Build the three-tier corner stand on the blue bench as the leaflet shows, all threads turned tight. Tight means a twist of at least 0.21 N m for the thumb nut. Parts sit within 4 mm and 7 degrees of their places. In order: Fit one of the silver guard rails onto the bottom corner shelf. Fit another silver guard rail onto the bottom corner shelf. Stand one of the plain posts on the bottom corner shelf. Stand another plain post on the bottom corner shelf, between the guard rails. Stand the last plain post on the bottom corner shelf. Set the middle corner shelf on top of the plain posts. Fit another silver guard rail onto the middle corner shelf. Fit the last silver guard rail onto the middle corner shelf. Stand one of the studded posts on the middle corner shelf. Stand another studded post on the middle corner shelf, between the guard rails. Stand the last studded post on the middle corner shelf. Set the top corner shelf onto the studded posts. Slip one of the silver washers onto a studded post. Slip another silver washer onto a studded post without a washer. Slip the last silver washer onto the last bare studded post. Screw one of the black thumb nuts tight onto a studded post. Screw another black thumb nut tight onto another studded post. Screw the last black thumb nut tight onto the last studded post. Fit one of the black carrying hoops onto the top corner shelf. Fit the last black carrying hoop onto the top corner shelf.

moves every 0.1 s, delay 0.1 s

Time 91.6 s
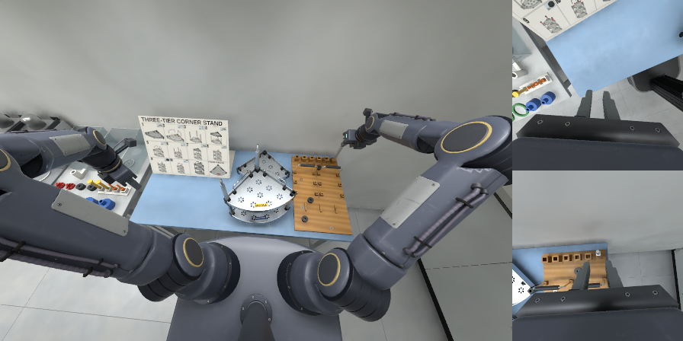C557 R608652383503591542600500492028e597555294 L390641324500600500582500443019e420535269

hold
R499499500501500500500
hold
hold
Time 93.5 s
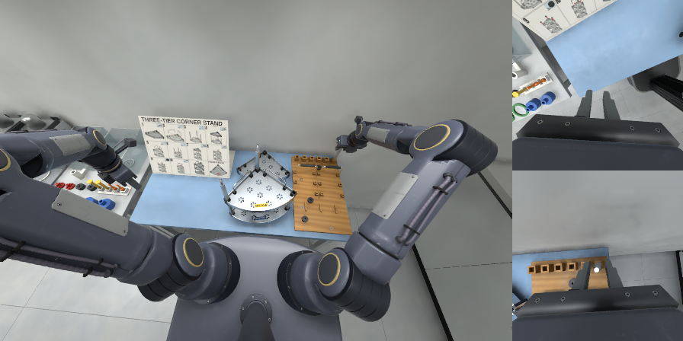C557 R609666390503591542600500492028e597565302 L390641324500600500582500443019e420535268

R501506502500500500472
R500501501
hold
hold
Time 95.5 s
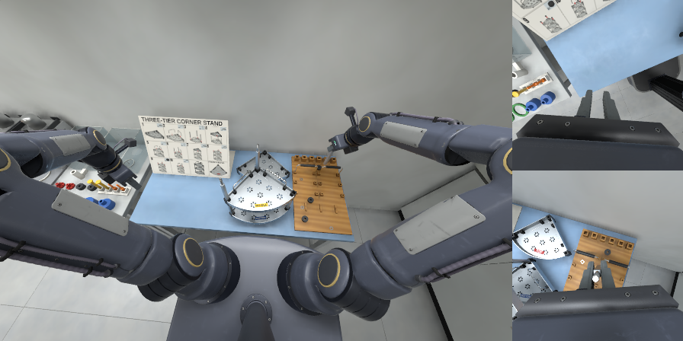C557 R578634362487591540595499532011e592541274 L390641324500600500582500443019e420535269

R460476459500484500500
R459476459499484500500
R458476459499484501500
R458475459500484501500
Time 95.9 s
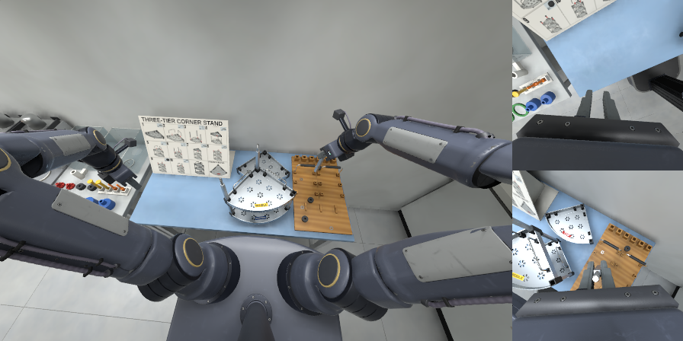C557 R561624346478591536585499552011e587535258 L390641324500600500582500443019e420535269

R459477459500484500500
R458480458499484500500
R462489462499485501500
R470500470500488501500
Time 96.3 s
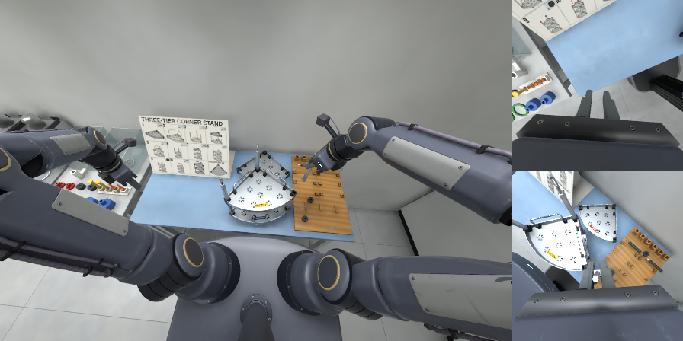C557 R543616329471591530571499570011e582532243 L390641324500600500582500443019e421535269

R481511480500492501500
R491519490
R498518497
R501509499
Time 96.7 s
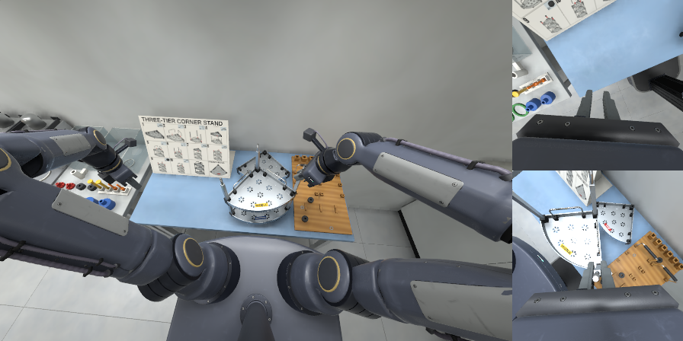C557 R536621322467591527564500577011e581532241 L390641324500600500582500443019e421535269

hold
hold
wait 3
R501500500
hold
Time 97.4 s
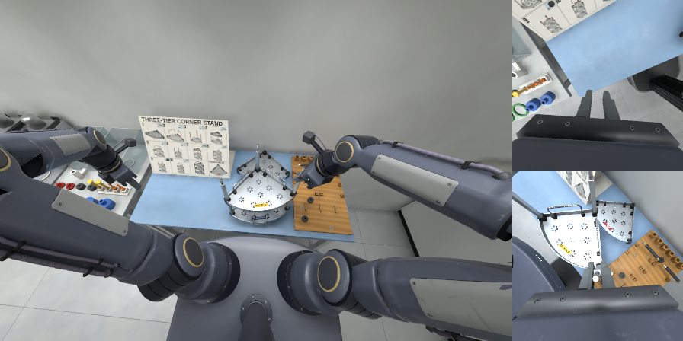C557 R536623322467591527564500577011e582532242 L390641324500600500582500443019e420535269

hold
hold
R500502499
R500506499
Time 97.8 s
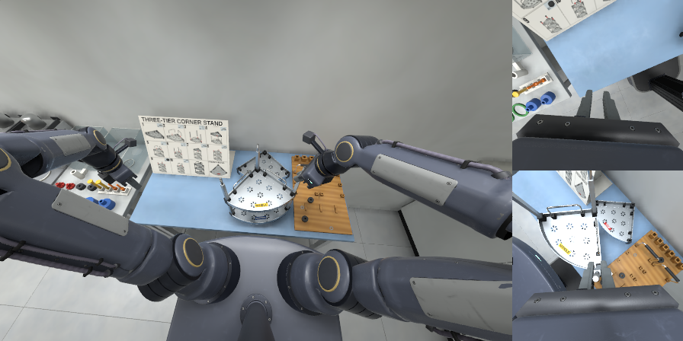C557 R537623322467590527564500577011e582532242 L390641324500600500582500443019e420535269

R500509498
R501510498
R501512499
R501514499
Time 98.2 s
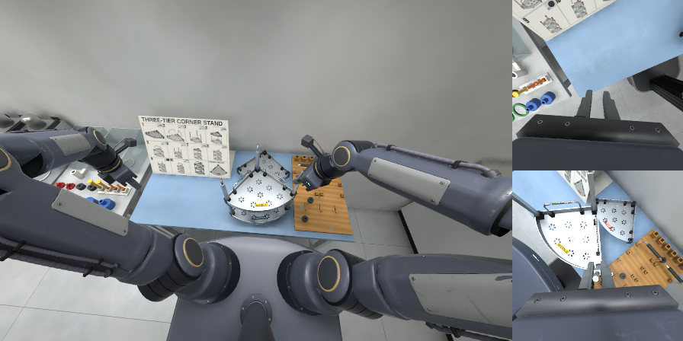C557 R537627322467590527564500577011e582532245 L390641324500600500582500443019e421535269

R500509499
hold
hold
hold
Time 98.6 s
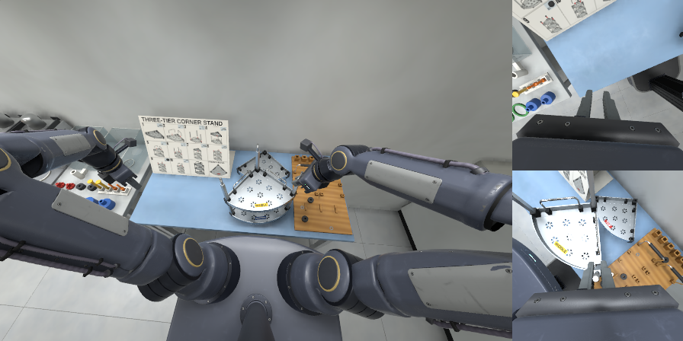C557 R536630322467591527564500577011e583533247 L390641324500600500582500443019e421535269

R501500499500500500517
hold
hold
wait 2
R500500499
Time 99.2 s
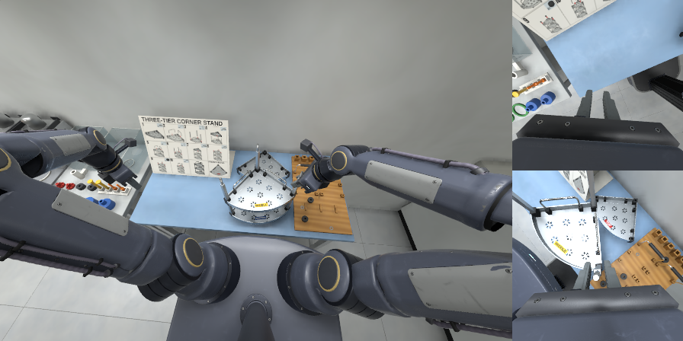C557 R537630322468591527564500577028e583533247 L390641324500600500582500443019e420535269

R501497498
R506483494
R512466490
R517452486
